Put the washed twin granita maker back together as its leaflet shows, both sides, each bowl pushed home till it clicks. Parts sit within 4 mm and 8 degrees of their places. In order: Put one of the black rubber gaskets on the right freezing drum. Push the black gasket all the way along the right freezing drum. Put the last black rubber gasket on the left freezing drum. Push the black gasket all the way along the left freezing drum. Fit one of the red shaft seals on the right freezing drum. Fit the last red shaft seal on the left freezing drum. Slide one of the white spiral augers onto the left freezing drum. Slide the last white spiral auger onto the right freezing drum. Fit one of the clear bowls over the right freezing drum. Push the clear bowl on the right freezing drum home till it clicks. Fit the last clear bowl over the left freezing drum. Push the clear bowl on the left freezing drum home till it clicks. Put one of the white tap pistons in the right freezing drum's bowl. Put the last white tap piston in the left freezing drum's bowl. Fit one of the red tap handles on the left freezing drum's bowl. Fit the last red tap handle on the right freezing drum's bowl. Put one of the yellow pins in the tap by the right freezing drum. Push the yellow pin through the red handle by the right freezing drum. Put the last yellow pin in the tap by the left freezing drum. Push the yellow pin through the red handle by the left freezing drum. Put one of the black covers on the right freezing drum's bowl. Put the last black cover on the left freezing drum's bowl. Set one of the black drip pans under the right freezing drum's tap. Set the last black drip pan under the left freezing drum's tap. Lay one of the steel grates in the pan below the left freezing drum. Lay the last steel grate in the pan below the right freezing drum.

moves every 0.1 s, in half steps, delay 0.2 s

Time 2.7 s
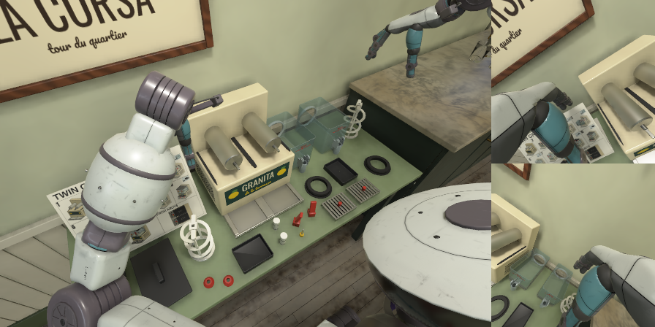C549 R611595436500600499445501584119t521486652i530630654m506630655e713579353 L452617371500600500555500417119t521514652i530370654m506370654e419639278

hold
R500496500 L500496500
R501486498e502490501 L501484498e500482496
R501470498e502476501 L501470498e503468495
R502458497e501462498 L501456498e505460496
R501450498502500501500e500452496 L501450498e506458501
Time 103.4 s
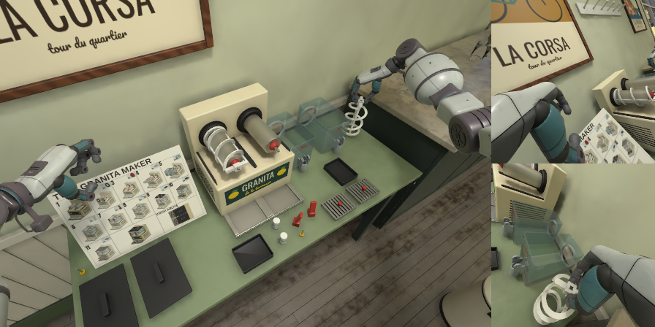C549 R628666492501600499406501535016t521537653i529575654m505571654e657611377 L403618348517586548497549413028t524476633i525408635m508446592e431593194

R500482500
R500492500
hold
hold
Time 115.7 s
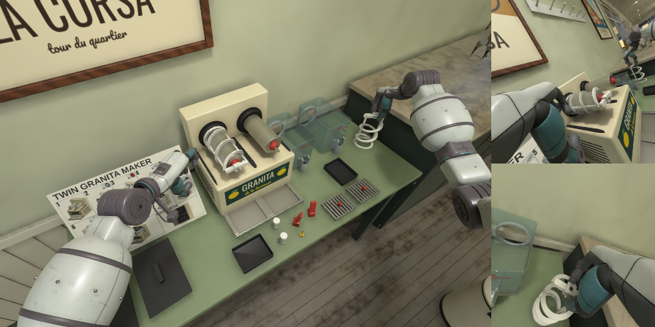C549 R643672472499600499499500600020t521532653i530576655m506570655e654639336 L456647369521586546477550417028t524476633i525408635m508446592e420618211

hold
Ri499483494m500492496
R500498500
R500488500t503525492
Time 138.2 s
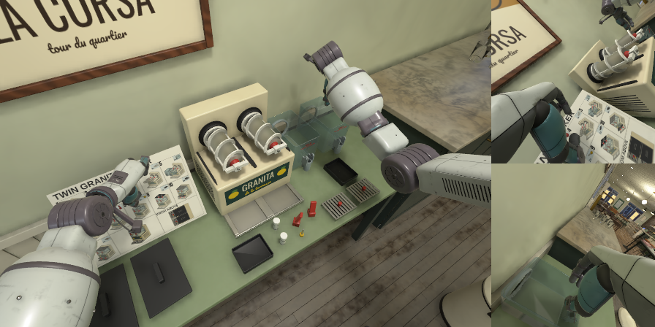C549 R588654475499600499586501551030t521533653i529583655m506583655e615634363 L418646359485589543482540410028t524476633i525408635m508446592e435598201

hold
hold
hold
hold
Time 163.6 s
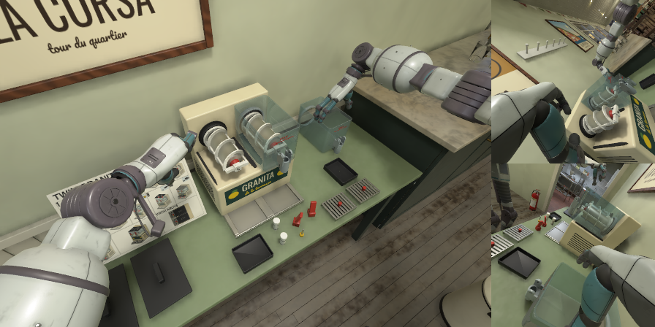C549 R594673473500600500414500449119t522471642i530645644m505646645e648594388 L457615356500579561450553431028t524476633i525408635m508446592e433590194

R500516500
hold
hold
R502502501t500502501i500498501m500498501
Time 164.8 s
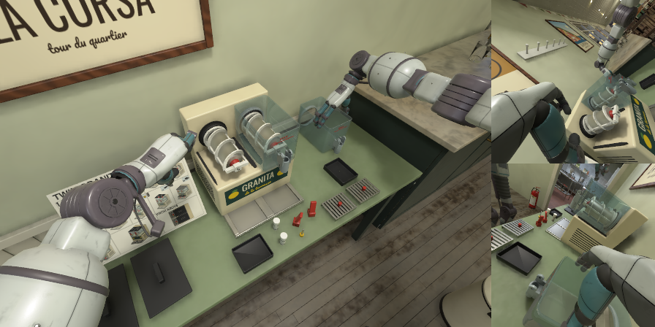C549 R594679473500600500414499449119t521474646i530639649m505635653e643596388 L457615356500579561450553431028t524476633i525408635m508446592e434590194

Rm500490501
R503502499
R502492501e521494503
R502480501
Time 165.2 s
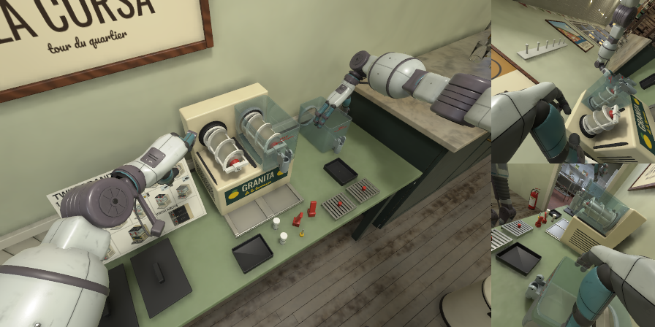C549 R594679473499600499414498450119t521479647i530638650m506634653e642596388 L457615356500579561450553431028t524476633i525408635m508446592e433590194

R501466503
R500458500
R499456497t498524505
R499464497
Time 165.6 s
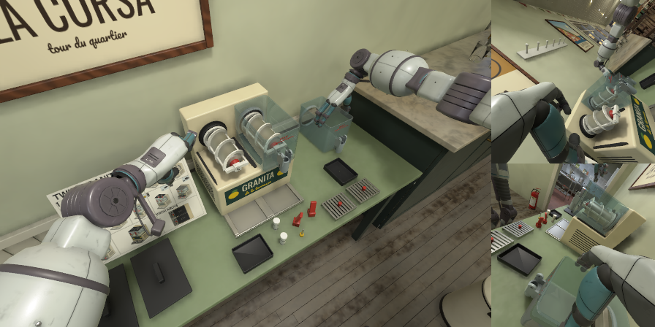C549 R594676473500600499414500449119t523480648i529639649m506635653e647594389 L457615356500579561450553431028t524476633i525408635m508446592e433590194

R500478500
R500492500
hold
hold
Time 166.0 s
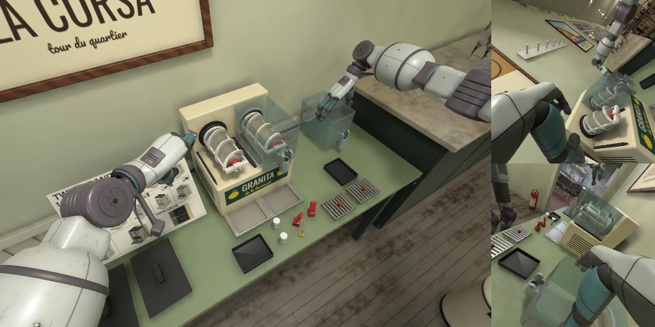C549 R594670473500600500414500450119t523480648i529639649m506635653e651592389 L457615356500579561450553431028t524476633i525408635m508446592e433590194

R498492476t497524505i500476507
R495488447
R498484418
R497478400503498504500e621508460
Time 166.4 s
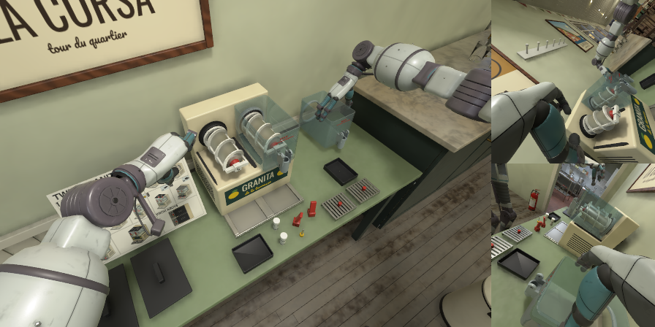C549 R594669471500600499414500450119t522480648i530639649m505635653e654593388 L457615356500579561450553431028t524476633i525408635m508446592e433590194

R495478391e615500459
R494478389e600494460
R492482388e588492462
R491476389e578486464
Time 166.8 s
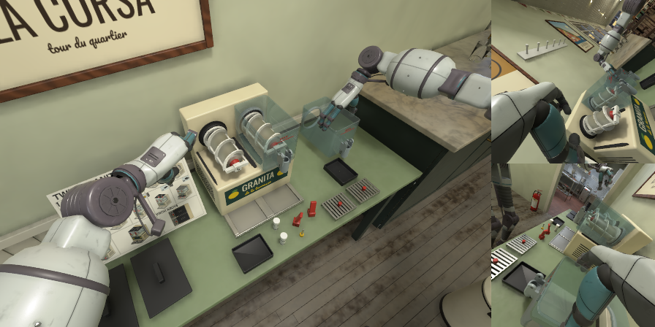C549 R593666452500600501414501449119t522480648i530638650m506635653e678595380 L457615356500579561450553431028t524476633i525408635m508446592e433590194

R494478389e571484464
R494478389e565482466
R494480389e560480467
R492480388e556476470
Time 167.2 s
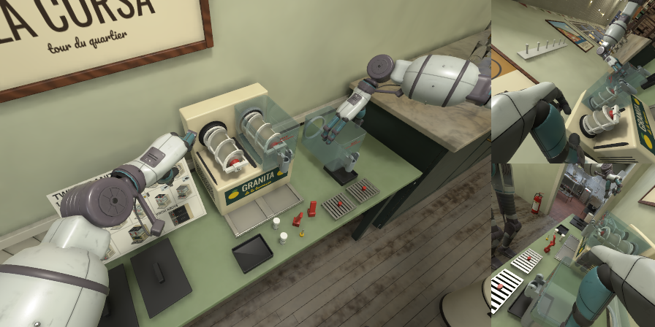C549 R592663431500600501414501449119t522480648i530638650m506635653e695593373 L457615356500579561450553431028t524476633i525408635m508446592e433590194

R492478388e551474471
R492480388e545476473
R494478389500500504500e540476474
R494480389e539476476
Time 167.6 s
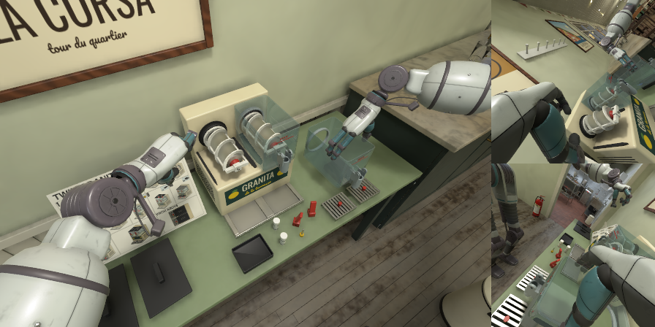C549 R590659405500600501414501449119t522480648i530638650m506635653e707588366 L457615356500579561450553431028t524476633i525408635m508446592e433590194

R492480388e532478479
R489478388e526480482
R483474392e517486486
R474474396e503498495
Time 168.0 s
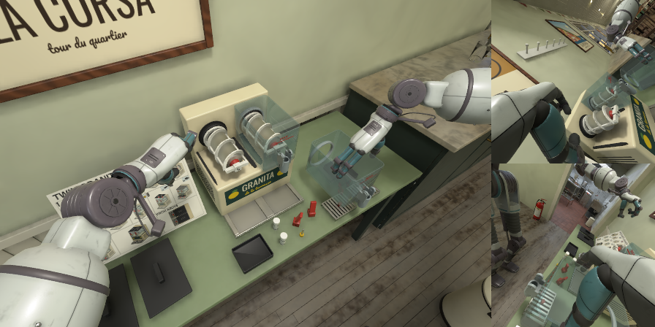C549 R589655381499600501414500449119t522480648i530638650m506635653e715583361 L457615356500579561450553431028t524476633i525408635m508446592e433590194

R459472401501498503500e487512507
R444472409e469528519
R427468422e447542532
R417464435e429550540
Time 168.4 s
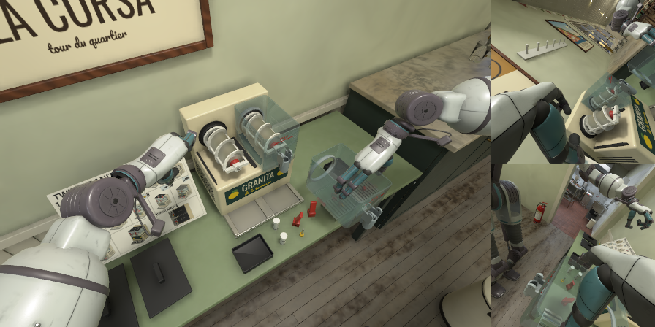C549 R584650359499600501414500449119t522480648i530638650m506635653e715583360 L457615356500579561450553431028t524476633i525408635m508446592e433590194

R408464448501498503500e411556544
R401466460e398554546
R397466467e389550546
R398468470501500503500e384544543
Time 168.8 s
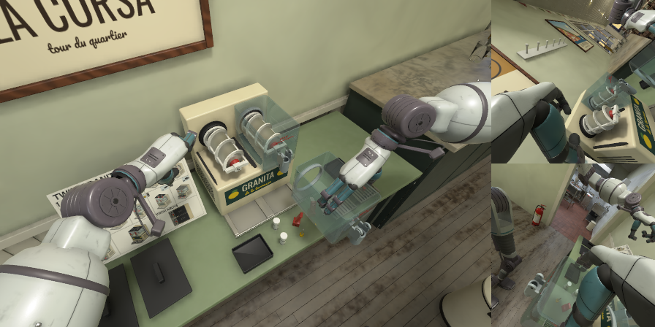C549 R567644345499600502414500449119t522480648i530638650m506635653e700594369 L457615356500579561450553431028t524476633i525408635m508446592e433590194

R398466470502500505500e381536536
R397464472t498525505i500477507m500490501e378528533
R399464471e376520529
R400468474e377514523
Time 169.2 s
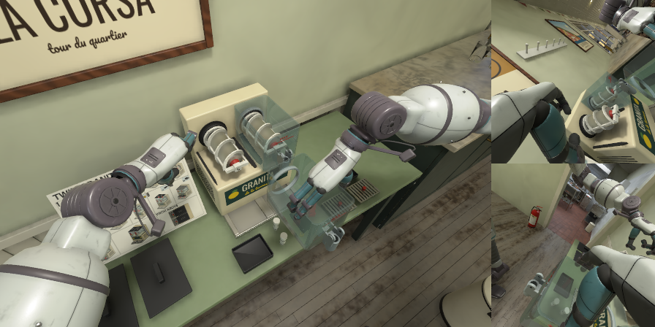C549 R547639339498600502414499448119t522480648i530638650m506635653e675604378 L457615356500579561450553431028t524476633i525408635m508446592e433590194

R403472489
R413476508503498504500
R439486527
R465496538
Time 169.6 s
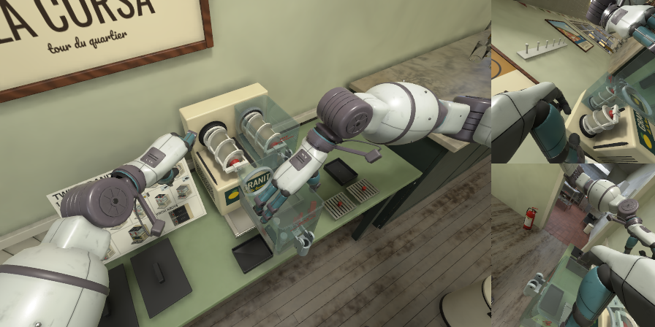C549 R523632333497600502414499448119t522480648i530639649m506635653e649607383 L457615356500579561450553431028t524476633i525408635m508446592e433590194

R486498529
hold
hold
hold
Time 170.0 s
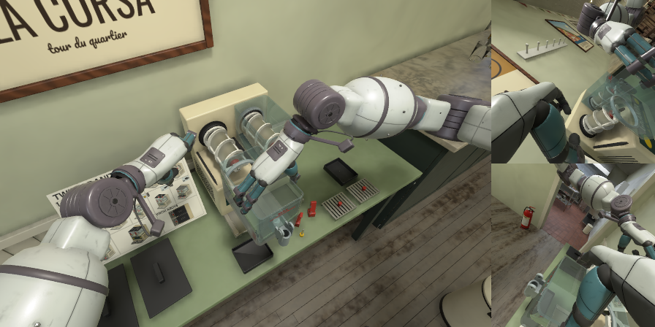C549 R513631339497600502415498447119t521480648i531638649m506635653e641606384 L457615356500579561450553431028t524476633i525408635m508446592e433590194

R495498509503504502500
R488498521503506502500
R484496528t500525505m499490501
R482496531
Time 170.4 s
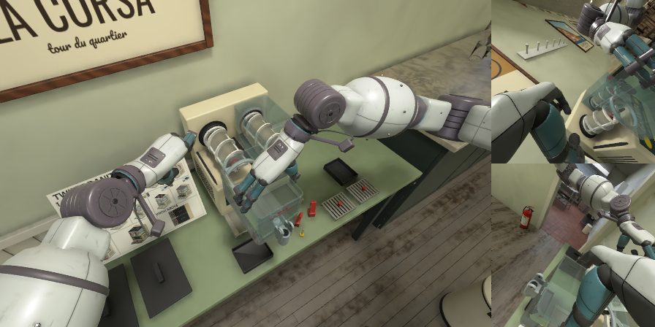C549 R513631340496600503414498448119t521480648i531639649m506635653e641606384 L457615356500579561450553431028t524476633i525408635m508446592e433590194

R480496535
R480496535
R480496535
R478496538
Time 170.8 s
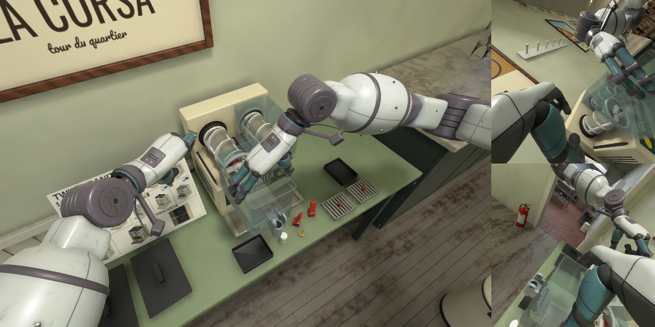C549 R509631347496600503414498450119t522480648i530639649m506635653e639606384 L457615356500579561450553431028t524476633i525408635m508446592e433590194

R476496542
R473496544
R472496546
R474494547
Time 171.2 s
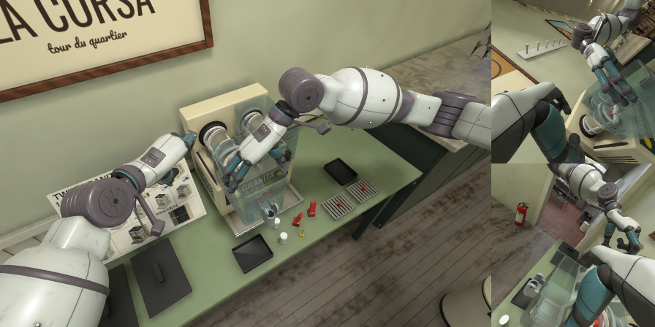C549 R504631355496600503414498449119t522480648i530639649m506635653e635605385 L457615356500579561450553431028t524476633i525408635m508446592e433590194

R474496547
R475496544
R480498535
R485502526500500500500t498519505i500483506m499493501
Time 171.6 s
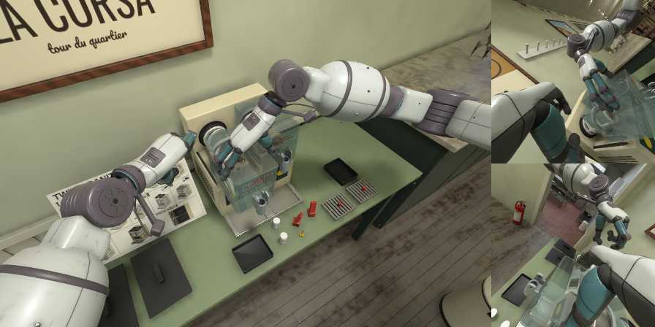C549 R498631365496600503414498449119t523480648i530639649m506635653e630603386 L457615356500579561450553431028t524476633i525408635m508446592e433590194

R492502514t499506502i500494503m500497501
R498502503502500501500t500500499i500499500m500501500
R500502500t500500499i500499500m500500499
Rt500500499m500501499
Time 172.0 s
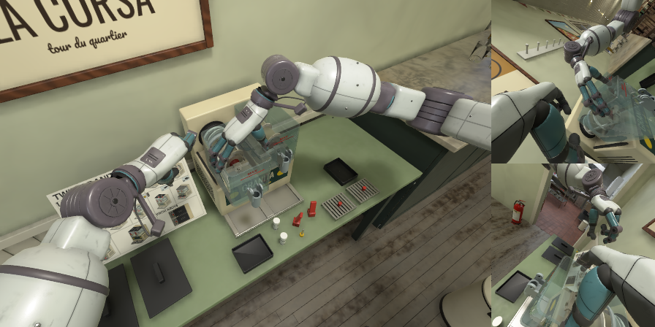C549 R495631371497600502414498449119t523479648i531641649m506636653e627602386 L457615356500579561450553431028t524476633i525408635m508446592e433590194

Rt500499500i500499500m500501499
Rt499497499i500501499m500503498
Rt505493496i500507495m500508494
Rt500491494i499507494
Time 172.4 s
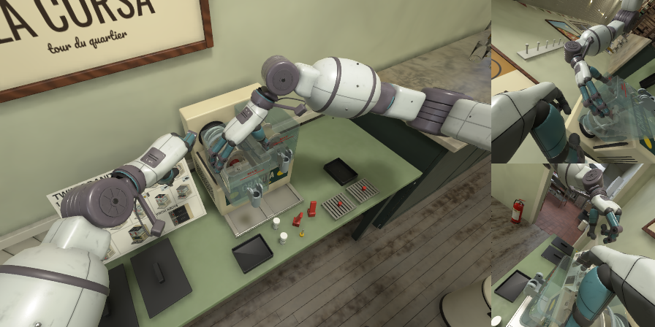C549 R495631371496600503414498449119t523477647i531642648m506638651e627603386 L457615356500579561450553431028t524476633i525408635m508446592e433590194

Rt499495496i499502497
Rt496499499i500498501
Rt497501500
hold
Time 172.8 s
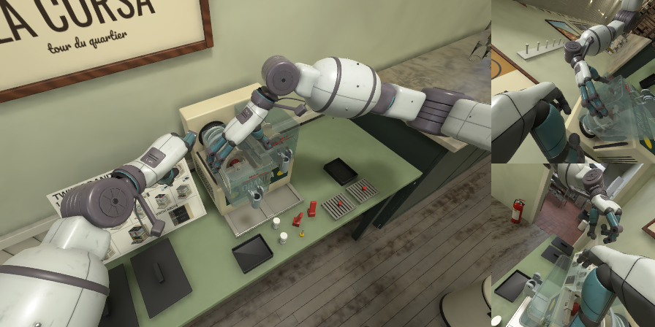C549 R495631371496600503414498449119t524471642i530647643m506645646e627603386 L457615356500579561450553431028t524476633i525408635m508446592e433590194

Ri500499500
Rt501500501
hold
Rt500500501
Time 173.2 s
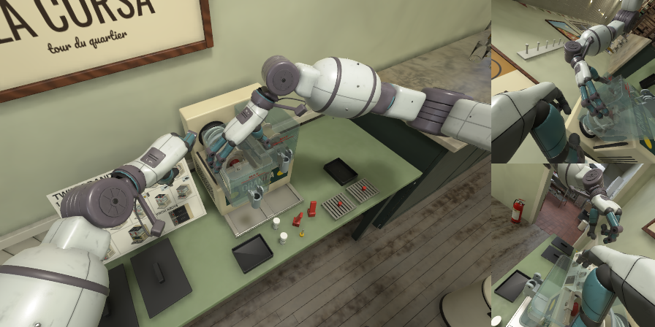C549 R495631371496600503414498450119t522472642i530644644m506645646e627603386 L457615356500579561450553431028t524476633i525408635m508446592e433590194

Rt499500500m500499500
hold
hold
R503474495t500502501e501482507
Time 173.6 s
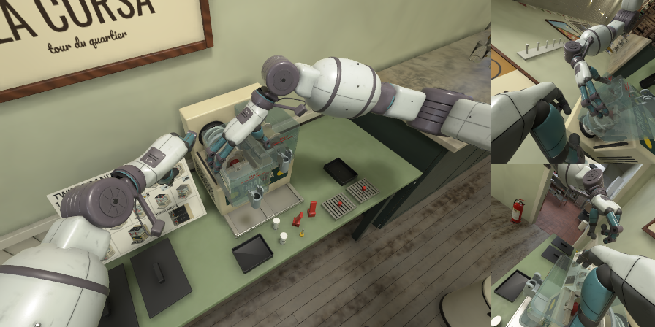C549 R495631371496600503414498450119t522471643i530644644m506645646e627603386 L457615356500579561450553431028t524476633i525408635m508446592e433590194

R507450488502500501500t500505502i500498501m500498501
R518446471507498504500t500512504i499493503m500495501
R531464449510496506500t499500500i500499501m500499501
R543482428517496510500t500500501i500498502m500497503
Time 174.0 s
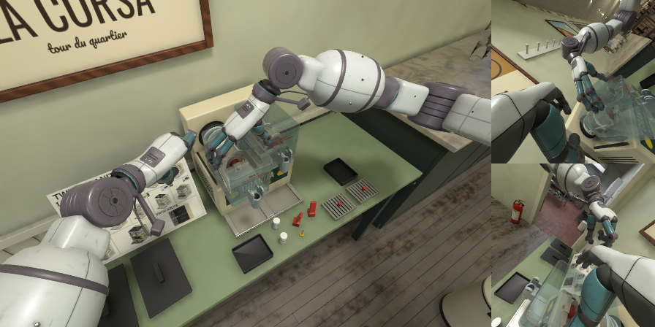C549 R496624369495600504414498449119t522475645i530643645m506643646e627599387 L457615356500579561450553431028t524476633i525408635m508446592e433590194

R550500416522494514500t500501503i500496504m500495505
R550526420525492516500t500507505i500491506m500490506
R539544435527490517500t500509505i500489506m500489505
R522554462523492515500t500509504i500489505m500489503
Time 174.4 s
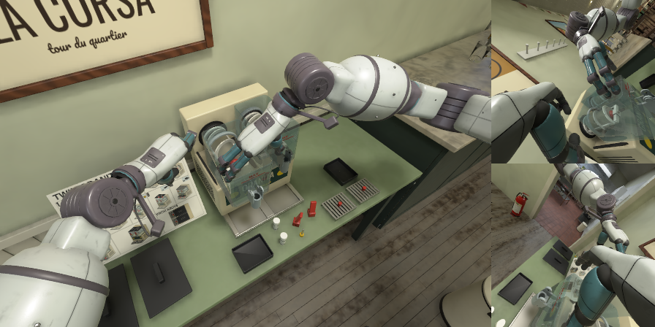C549 R505622354486597518416498446119t521478648i530639649m506638650e636600387 L457615356500579561450553431028t524476633i525408635m508446592e433590194

R507556488518494513500t500510503i500489503m500489501
R499552502516494509500t500511502i500489501m500490500
R499548506514496508500t500508501i500491500m500490500
R499544506511496509500t500505500i500492499m499494500
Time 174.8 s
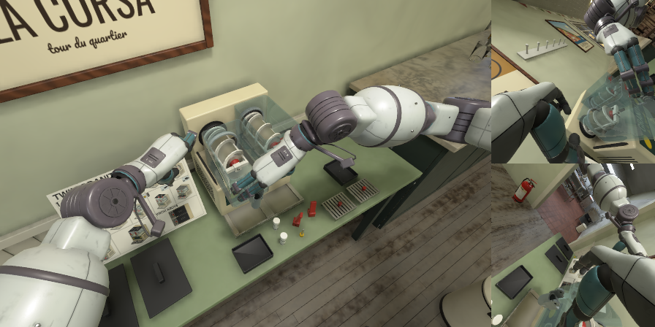C549 R508633348475591532419498442112t521491653i530623655m506623654e645608383 L457615356500579561450553431028t524476633i525408635m508446592e433590194

R498544503511496509500t500504500i500496500m499494501
R497544505512496507500t500504500i500497500m500496500
R496546507512496507500t500504500
R493540512509498508500t500504500
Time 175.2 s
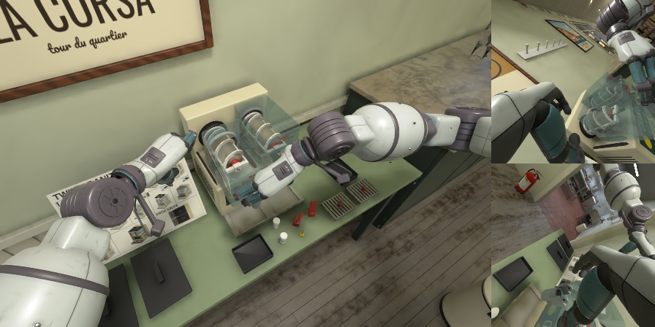C549 R508642349468586540421499439095t521499653i530614655m505614655e650613380 L457615356500579561450553431028t524476633i525408635m508446592e433590194

R493534517507498504500i500497500m500499500
R490524522505498503500t500499500i500499500m500500501
R486514524t499500500
R482508531500500500500i500501500e491488508
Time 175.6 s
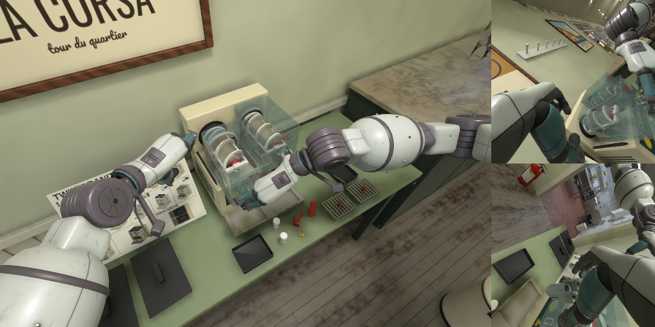C549 R506650353465582544422500438089t522503654i530612655m506612654e652617377 L457615356500579561450553431028t524476633i525408635m508446592e433590194

R477502537t498502499m500500499
R474500543t499502500i500499500m500499499
R475500545t499506500i500496500m500498499
R478500538i500497500
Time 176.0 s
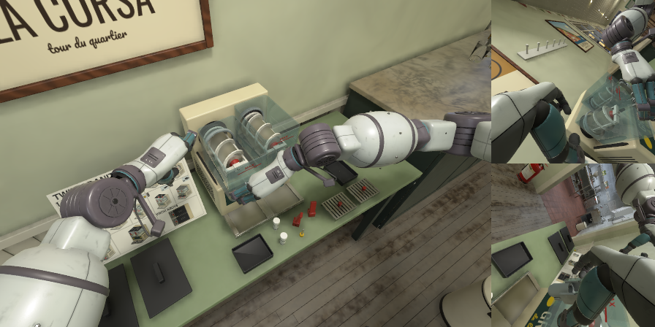C549 R503652358464582545422500438089t523503653i530612655m506613655e650615378 L457615356500579561450553431028t524476633i525408635m508446592e433590194

R483498527t498503500i500499500
R489498519t498500500i500501500m499500500
R492498514i500502500
R493500512t498498500m500501501
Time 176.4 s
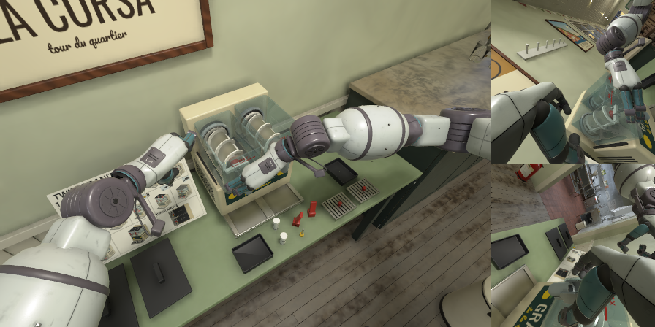C549 R498652365464582545422500438083t524507653i530609655m506611654e647613379 L457615356500579561450553431028t524476633i525408635m508446592e433590194

R493500512
R493500512i500501500
R494502510t497498500
R497502510t497497500
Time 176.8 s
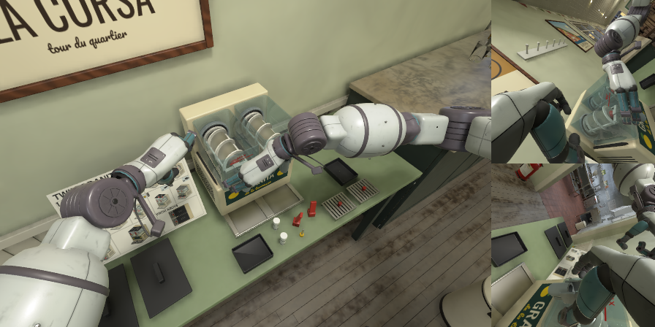C549 R497651368464582545422500438084t524507654i530611655m506612655e646613380 L457615356500579561450553431028t524476633i525408635m508446592e433590194

Ri500501500
hold
hold
R507498492m499500500
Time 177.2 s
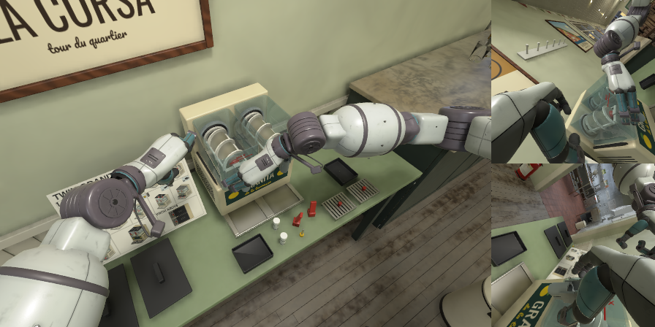C549 R496651368465582545422500438084t525507654i530612655m507612655e645612380 L457615356500579561450553431028t524476633i525408635m508446592e433590194

R515490477
R526484457t498497500i500501500m500501500
R532480447
R528482449
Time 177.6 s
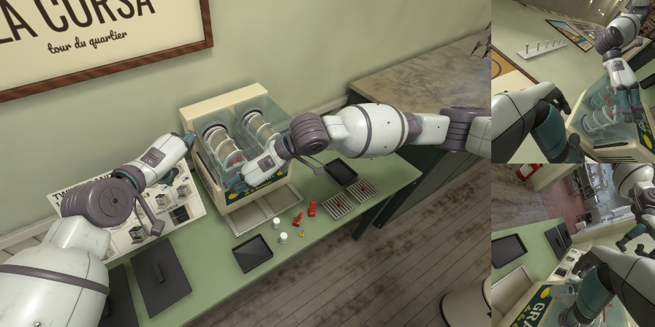C549 R498650365464582545422500438088t522504654i530612655m506612655e647613380 L457615356500579561450553431028t524476633i525408635m508446592e433590194

R518486464
R508494482
hold
hold
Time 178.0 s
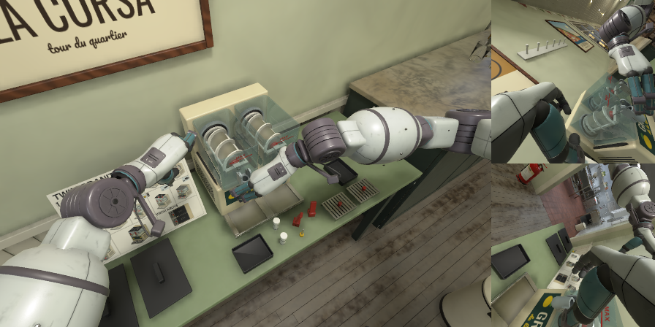C549 R504646356464582545422500438090t522503654i530613655m506613655e650614379 L457615356500579561450553431028t524476633i525408635m508446592e433590194

hold
hold
Rt500500499
Rt500498499i499503500m500493498
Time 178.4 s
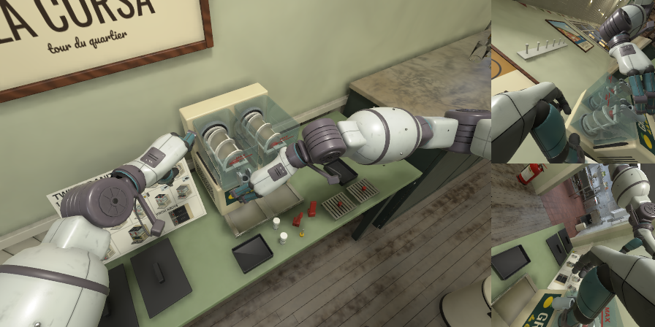C549 R504646356464582545422500438090t522503654i530613655m506613655e650614379 L457615356500579561450553431028t524476633i525408635m508446592e433590194

Rt500493500i497508500m500472489
Rt500488500i494509500m501448464
Rt500488499i493509499m502453447
Rt500491498i495508498
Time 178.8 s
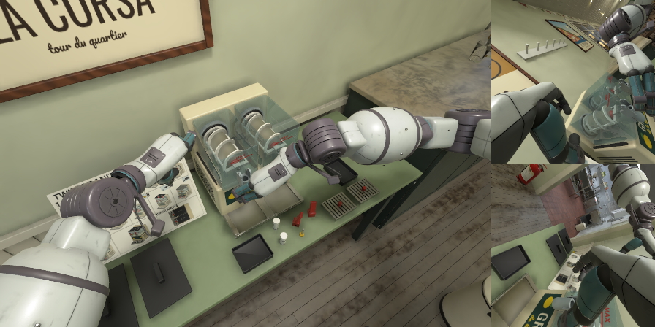C549 R504646356464582545422500438087t522498653i528619655m506592647e650614379 L457615356500579561450553431028t524476633i525408635m508446592e433590194

Rm501493480
Rm501498492
Rm500500494
Ri500501500
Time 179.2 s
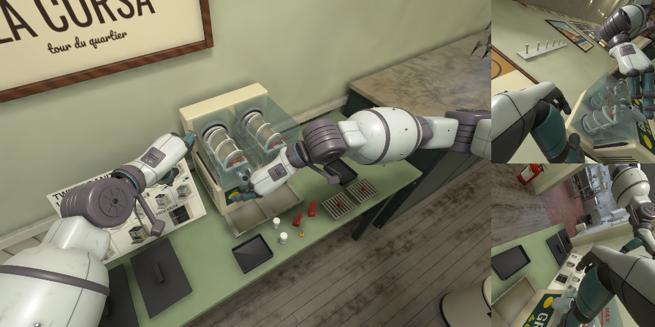C549 R504646356464582545422500438084t521486652i521629653m508554598e650614379 L457615356500579561450553431028t524476633i525408635m508446592e433590194

hold
hold
hold
hold
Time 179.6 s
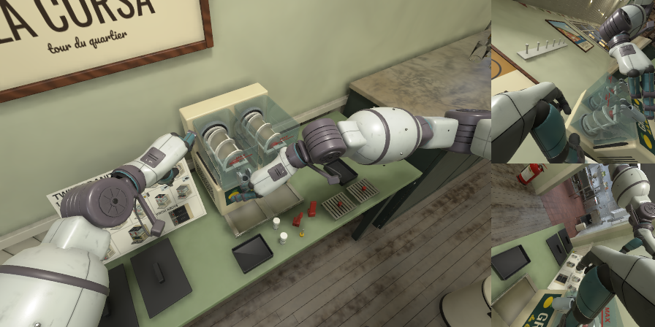C549 R504646356464582545422500438086t521486652i521630653m508554593e650614379 L457615356500579561450553431028t524476633i525408635m508446592e433590194

hold
hold
R510518494497506498500t500509502i500497501 L507514488495496497500
R523540488491510495500t500512502i500493502 L514532476490492494500
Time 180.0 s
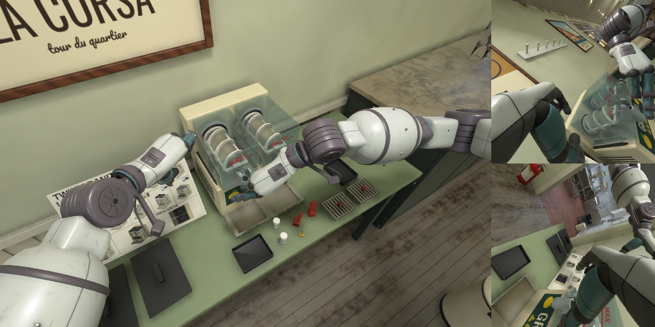C549 R504646356464582545422500438085t521486652i521630653m508554593e650614379 L457615356500579561450553431028t524476633i525408635m508446592e433590194

R535560478485516494500t500514501i500491502 L522550462483490493500
R542570475482520492500t500512500i500490501 L527560451480486491500
R547582474480520491500t500510500i500490500 L529568445478484490500
R547584474481522489500t500509500i500490500 L529570445476484489500
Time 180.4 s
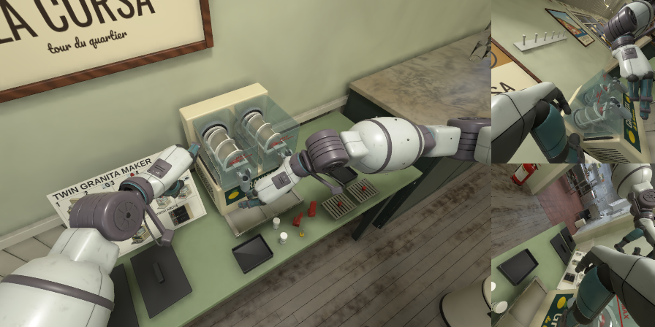C549 R509656353471587541416498445067t522500654i521621655m508554593e654618375 L460623350500584553457548424028t524476633i525408635m508446592e433587190

R547584474481522489500t500510500i500491500 L529572445476484489500
R547584474481522489500t500511500i500490500 L528570447476484489500
R546582475483520490500t500510500i500490500e536528465 L527568448476484489500
R543576476484520491500t500509500i500490500e532524468 L526562453478486490500
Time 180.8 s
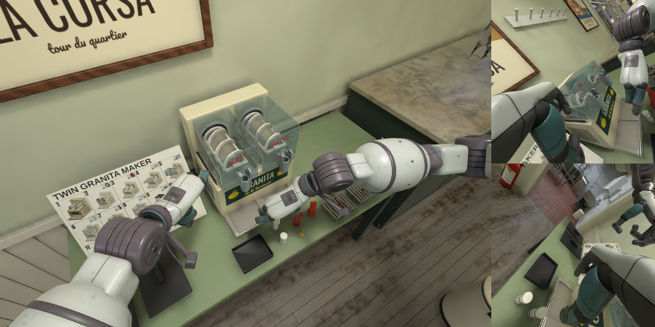C549 R520674347484594531409498459048t522513653i522608655m508554593e661627367 L466639337501592539471537412028t524476633i525408635m508446592e435583184

R534560480485516494500t500508500i500490500 L521548463483490493500
R522542485489510496500t500506500i501490500 L512534475489492496500
R510520494495506497500t500504499i500493499m500500499 L505518487492496498500
R503508499t500498500i500498500m501500500
